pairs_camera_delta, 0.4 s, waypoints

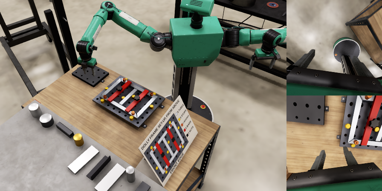R -350 -147 1767, 3 68 73, 94 24 -26, 52. L 696 -170 1600, 2 68 73, -100 5 -2, 110. Base. Camera 1411, -3 -68 -74

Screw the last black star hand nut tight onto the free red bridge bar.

done
